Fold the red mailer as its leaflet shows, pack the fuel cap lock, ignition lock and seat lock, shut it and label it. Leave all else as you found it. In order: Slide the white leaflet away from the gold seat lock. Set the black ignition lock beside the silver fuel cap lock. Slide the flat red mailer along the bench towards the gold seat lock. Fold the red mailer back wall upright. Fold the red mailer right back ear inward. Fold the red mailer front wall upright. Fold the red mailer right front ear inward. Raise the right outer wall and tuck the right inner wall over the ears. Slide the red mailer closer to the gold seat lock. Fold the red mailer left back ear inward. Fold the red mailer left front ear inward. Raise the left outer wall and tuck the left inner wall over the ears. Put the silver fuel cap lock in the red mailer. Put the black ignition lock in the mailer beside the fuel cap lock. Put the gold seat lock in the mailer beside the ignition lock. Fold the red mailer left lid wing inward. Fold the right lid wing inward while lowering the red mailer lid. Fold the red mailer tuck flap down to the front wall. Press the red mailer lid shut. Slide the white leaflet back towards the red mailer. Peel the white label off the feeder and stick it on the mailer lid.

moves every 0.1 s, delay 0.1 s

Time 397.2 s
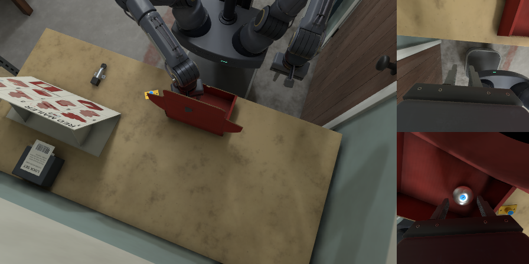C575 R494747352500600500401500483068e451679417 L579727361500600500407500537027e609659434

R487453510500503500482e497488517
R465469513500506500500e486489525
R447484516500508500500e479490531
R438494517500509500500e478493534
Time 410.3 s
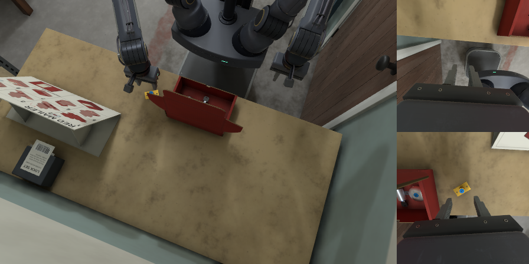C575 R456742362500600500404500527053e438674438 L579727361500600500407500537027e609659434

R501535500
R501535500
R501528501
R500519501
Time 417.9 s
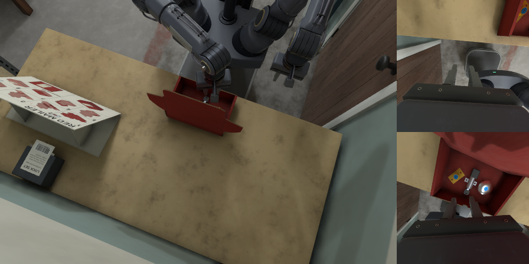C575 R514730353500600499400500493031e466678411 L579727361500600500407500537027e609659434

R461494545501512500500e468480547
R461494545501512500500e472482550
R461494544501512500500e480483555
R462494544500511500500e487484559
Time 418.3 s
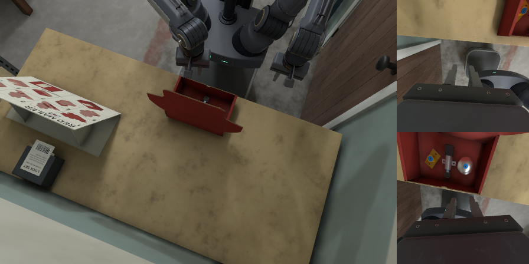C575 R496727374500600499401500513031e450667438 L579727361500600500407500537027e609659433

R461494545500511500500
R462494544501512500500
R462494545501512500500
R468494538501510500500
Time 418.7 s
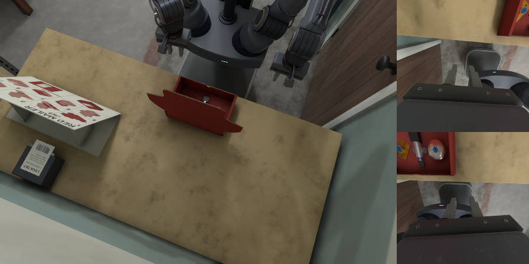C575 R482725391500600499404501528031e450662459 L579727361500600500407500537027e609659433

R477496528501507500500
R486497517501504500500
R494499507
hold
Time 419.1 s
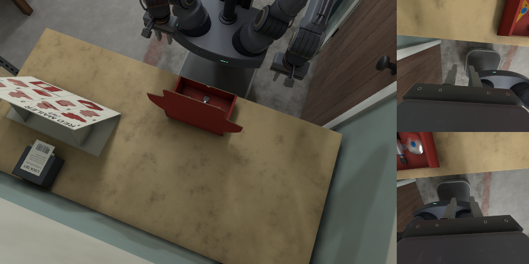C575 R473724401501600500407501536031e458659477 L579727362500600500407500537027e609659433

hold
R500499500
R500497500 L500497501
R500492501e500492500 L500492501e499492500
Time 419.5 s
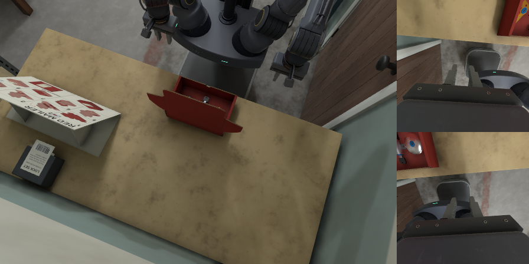C575 R473724401501600500407501536031e458659477 L579726361500600500407500537027e609659433

R500484501e500483501 L500484501e499483500
R500477501e500478501 L500477501e500477500
R500473501e500478501 L500473501e500478500
R500473501e501478501 L500473501e500478500
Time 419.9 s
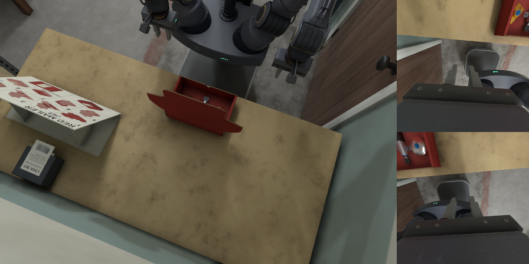C575 R473716401501600500407501536031e458653477 L578719362500600500407500537027e608653434

R500476501e500478500 L500476501e500478500
R501478500e500478500 L500477501e500478499
R500479500e500479500 L501479501e500479499
R500478501e500479500 L500479501e500479499
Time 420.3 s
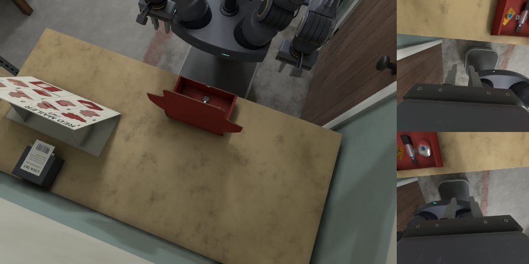C575 R473706401501600500407501536031e458644477 L578709362500600500407500537027e608644434

R500480501e500479501 L500481501e499479499
R500485501e500479500 L500485501e499478499
R500493501e500487500 L500492501e500486499
hold
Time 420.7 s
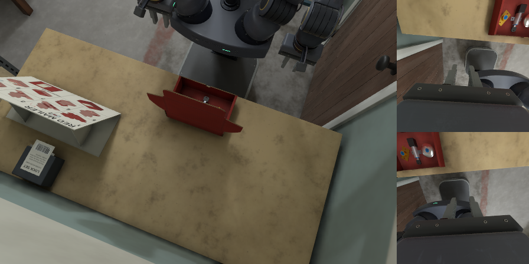C575 R473699401501600500407501536031e458635477 L578702362500600500407500537027e608635434

hold
hold
hold
hold
B507497497
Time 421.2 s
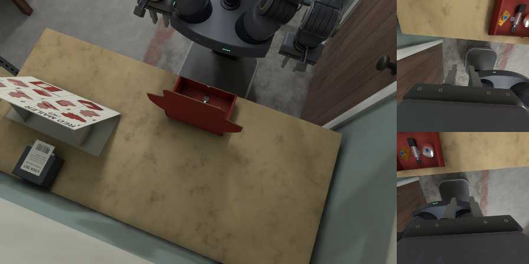C575 R473699401501600500407501536031e458634477 L578702362500600500407500537027e608634434

B519490492
B534482487
R496501497500500500500 B543476483
B549473481
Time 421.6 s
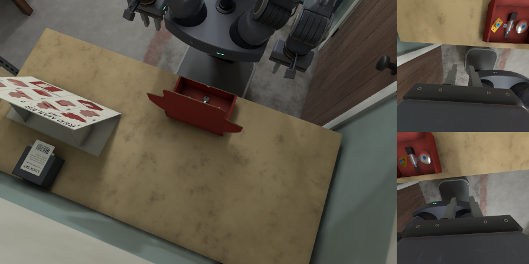C575 R460699394500600500408500539031e448634471 L565701352500600500408500540027e597634422

R499500500 B548474481
B542477484
B530483488
L502499502 B516491493
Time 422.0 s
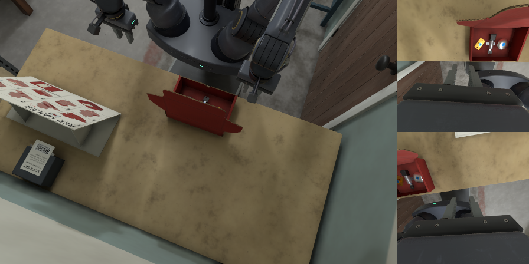C575 R442699385500600500410500543031e435634464 L544702338500600500410500544027e582634409

hold
hold
hold
hold
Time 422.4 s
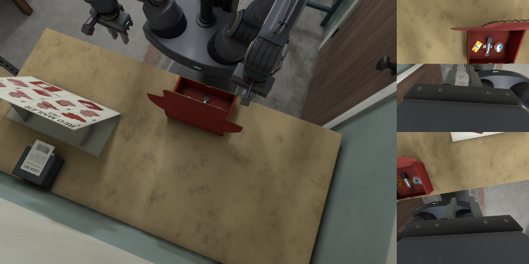C575 R440699385500600500410500544031e432633463 L542701337500600500410500544027e578634406

hold
hold
hold
R504499498497495499525 L503501500502496502540
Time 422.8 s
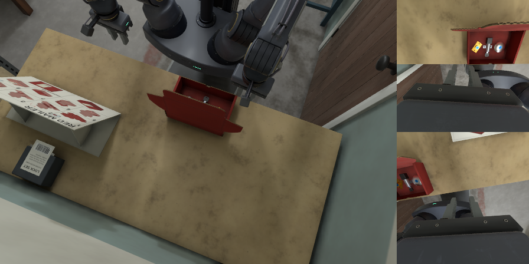C575 R440699385500600500410500544031e432634462 L542702336500600500410500545027e578634405

R508499494495488498500 L505504500505490504540
R514499489491480497500 L509507499510482507540
R519499484487473496500 L512509498513477510540
R522498482485469495500 L514510497514474511527
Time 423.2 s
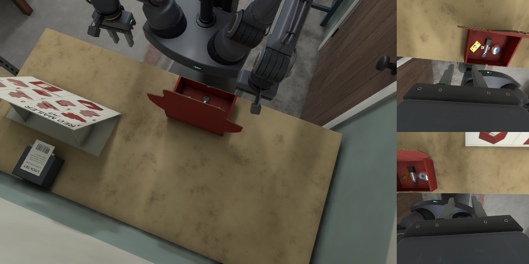C575 R444699381505599491403507524049e432633463 L544704336492599509404489527050e577633403

R522498481485468495500 L514510498514473511500
R521498481485468495500 L513510497514473511500
R522499482485468495500 L513510497515472511500
R522499482485468495500 L513510497515473511500
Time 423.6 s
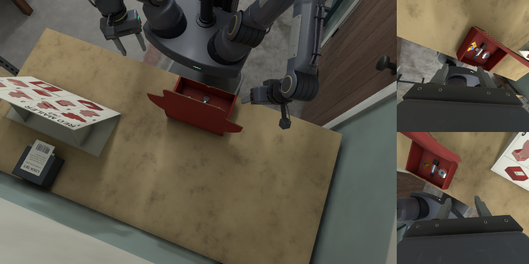C575 R453698373520595475404514475056e433633465 L550708334469593522405472484070e575633397

R522499482485468495500 L513510496515473511500
R520498480485469495500 L511509492516474510500
R518497476485468494500 L509508487518475510500
R511496468485469493500 L505507481520477510500
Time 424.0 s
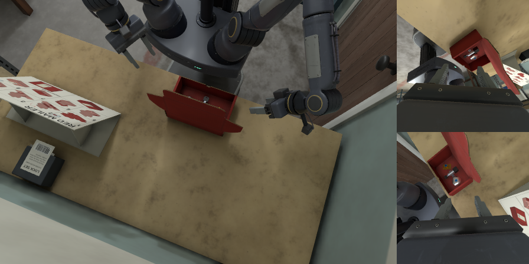C575 R463698362543585470432509427056e428634457 L556713330443578526429468437070e574635385

R505494460485471491500 L501505475522479510500
R499494455487476490500 L498504468524481510500
R496497458490482491500 L494503463524483510500
R501502473494490495500 L488502459521485509500
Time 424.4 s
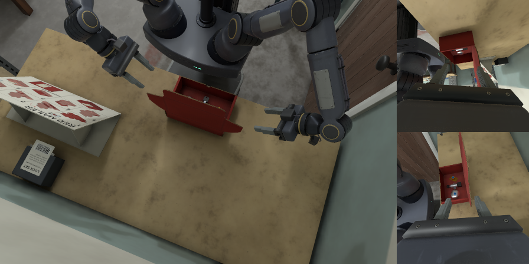C575 R464696344564572474462501407056e415641436 L555715316424558531454487412070e576645364

R506506489 L483503457517489507500
R506504499 L478503460510494505500
L473504464
L468503478
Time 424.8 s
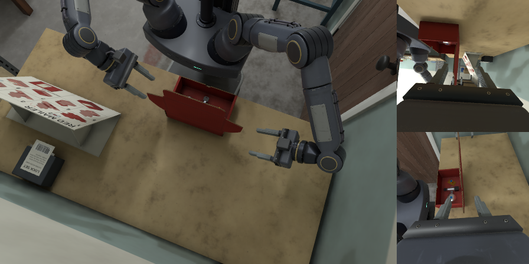C575 R466698341566571475465499406056e414643432 L546717299417547531464500407070e574656348

L465503493499499500500
L472502504
R500499502 L482501508
L492500506
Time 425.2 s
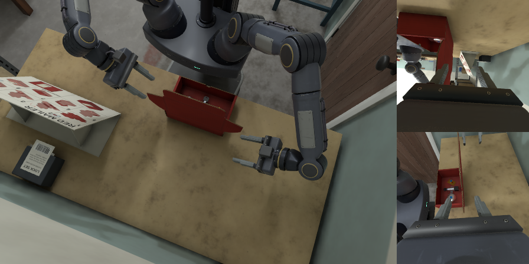C575 R465698341566571475465499406056e414643432 L535718298417547530465499406070e571655348

L497499503
hold
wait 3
L499499502
hold
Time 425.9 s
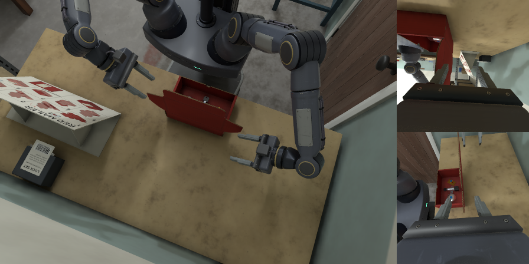C575 R465698341566571475465499406056e414643432 L534718298417547530465499406070e571654349

hold
hold
R504504500
R509509498e495505492
R515516496e495507487
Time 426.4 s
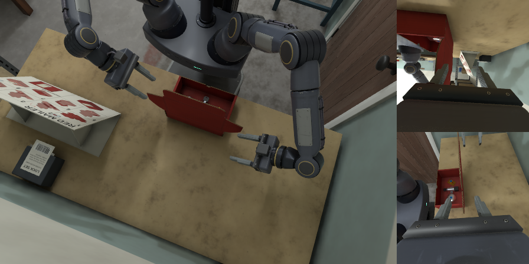C575 R467699340566571475465499406056e414643432 L534718298417547530465499406070e571654349

R520521494e498507483 L500499502
R523524493e501507480
R523523493e501507479
R518518495e501506483
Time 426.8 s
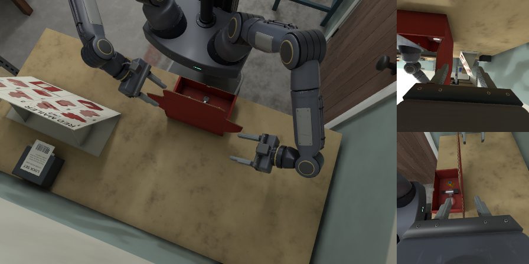C575 R475708337566571475465499406056e413646425 L534718299417547530465499406070e571654349

R511512497e501504488
R505506499e501502494
hold
hold
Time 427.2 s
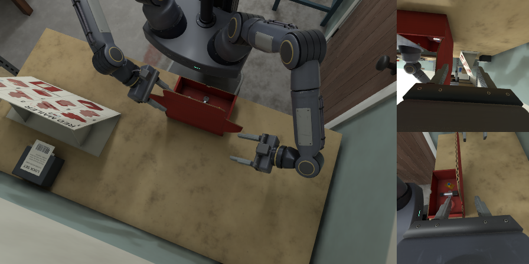C575 R480713336566571475465499406056e414647420 L534718298417547530465499406070e571654349

R499499502500500500460
R499499502500500500460
R499499501500500500460
R500499501499500500460
R500499501499500500461
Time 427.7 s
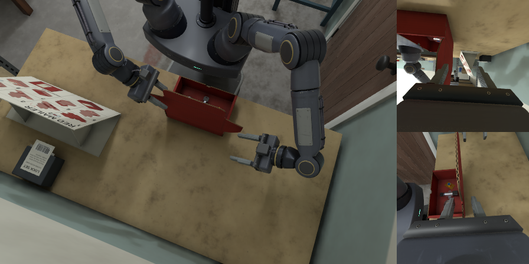C575 R479713336566571475465499406032e414647420 L534718299417547530465499406070e571654349

hold
hold
hold
hold
hold
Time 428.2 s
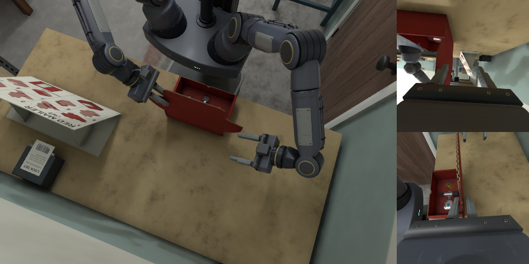C575 R479713336566571474465499406014e414647421 L534718298417547530465499406070e571654349

hold
hold
R499499501500500500500
hold
hold
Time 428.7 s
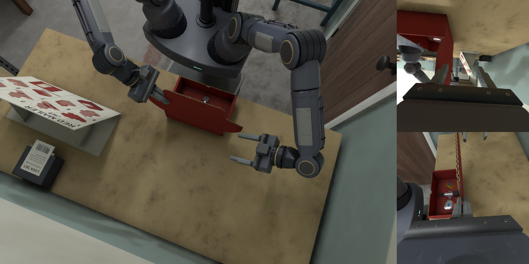C575 R479713336566571475465499406003e414647420 L534718298417547530465499406070e571654349

L498499507
L497499514
L498499522501500500500
L499499527
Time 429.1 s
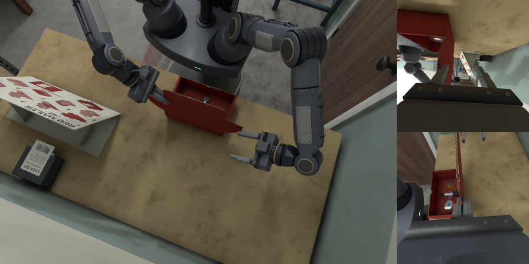C575 R479713336566571475465499406003e414647420 L533718302417547530465499406070e571651352

L497499529
L492499530
L486499526
R501499500 L480499523
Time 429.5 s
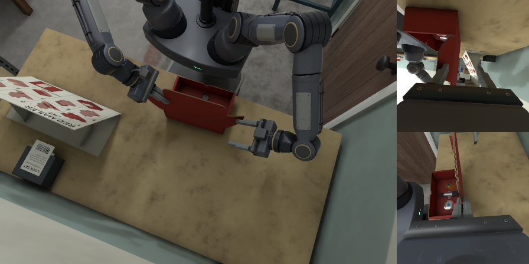C575 R479713336566571476466499406003e413647420 L533718312417547530465500406069e572647358

L474499519
L472499515500500500500
L476499511
L480499508
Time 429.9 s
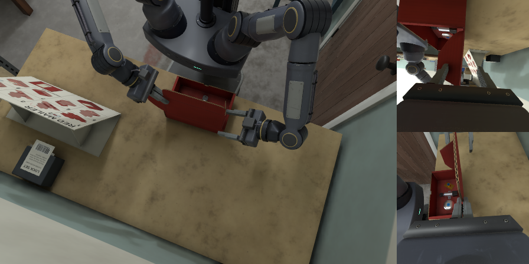C575 R479713336566571475466499406003e413647420 L523718320417547531465500406070e570643364

L489499505
hold
L499499501
L499499501500500500460
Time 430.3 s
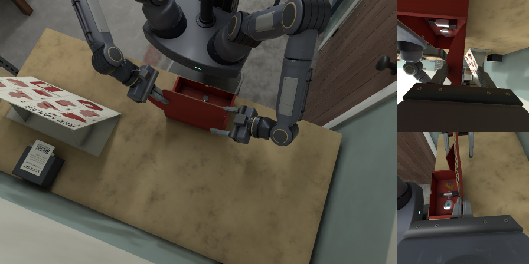C575 R479713336566571475465499406003e413647420 L518718322417547531465500406070e570642365

L499499501500500500460
L500499501500500500460
hold
L500500501500499500460
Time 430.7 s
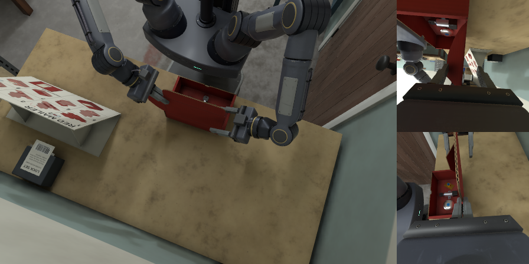C575 R479713336566571475465499406003e413647420 L518718322417547532464500407061e570642365

L500500500500499500460
L500499500500499500461
hold
hold
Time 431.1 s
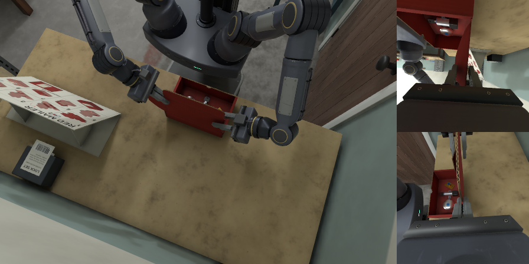C575 R479713336566571474464499407003e414647420 L518718322417547531465500406020e570642365

hold
L500499501500500500500
hold
hold
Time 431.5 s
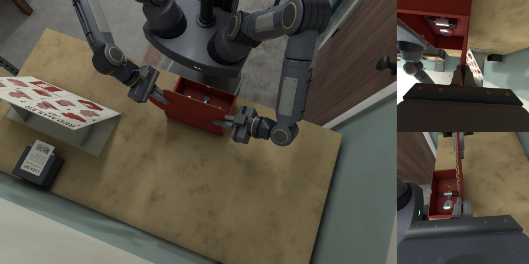C575 R479713336566571475465499406003e414647420 L518718322417547532464500407007e570642365

R500499502500500500537
hold
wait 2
R499500501
hold
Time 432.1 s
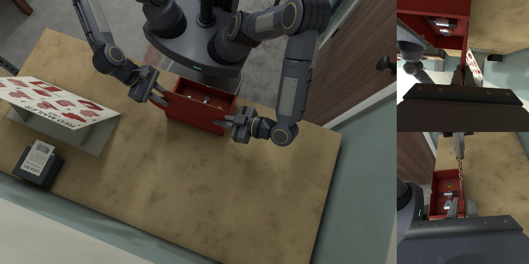C575 R480713336566571475465499406026e414647420 L518718322417547532464500407007e570642365

hold
R500499501
R497500503
R492502506500500501500
R485505510501500502500
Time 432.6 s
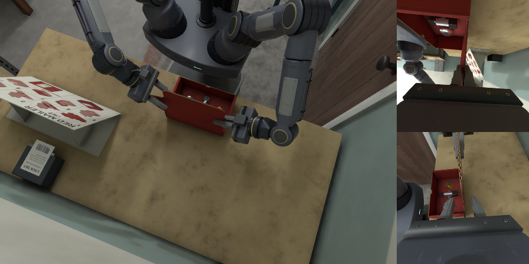C575 R479713336566571475465499406040e413647421 L518718322417547532464500407007e570642365

R478507514502500504500
R475509517502500504500
R477510519502500504500
R485509521502500503500
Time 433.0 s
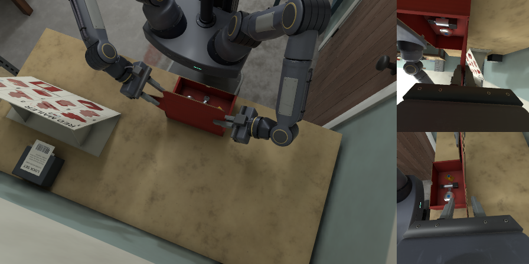C575 R471716341562574476465500406040e412646426 L518718322417547531465500407007e570642365

R498508522501500502500
R510506520
R516504519
R521503516
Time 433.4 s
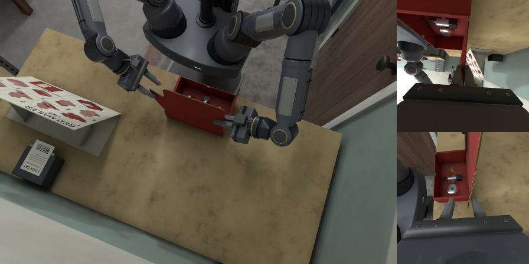C575 R469719349560577477464500407041e413644432 L518718322418547532464500407007e570642365

R524502511
R524502506
R521501502
R515501502 L500500502497498501500
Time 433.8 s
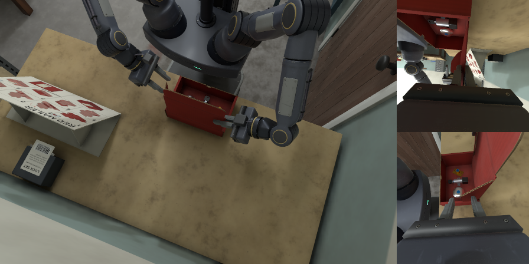C575 R477721353560577477464500407040e415642432 L518718322418547532464500407007e570642365

R509503505 L501500507493499502500
R505505509 L502501511488499504500
R504507512 L503502514485499505500
R504509513 L504503516482499506500
